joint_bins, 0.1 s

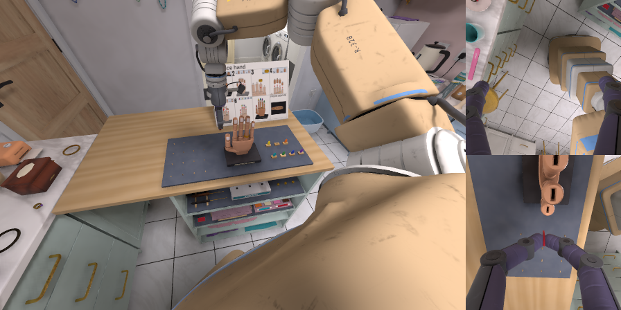R joints 124 26 -128 79 -75 33 -13, 460 -312 192, 0 -1 -100, -87 50 0, 0, tips 0 -6 145, 0 7 146. L joints 159 36 -124 113 -84 52 -117, 305 300 336, 0 0 -100, 0 -100 0, 126, tips 0 75 146, 0 -74 147. Torso joints 519. Base. Head -40 48. Camera 80 -50 536, 51 -43 -74, -65 -76 0

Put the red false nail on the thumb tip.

128 128 129 130 128 127 129 0 128 128 128 128 128 128 128 128 128 128 128 128 128 255 128 128 128 128 128 128 128 128 128 128 128 128
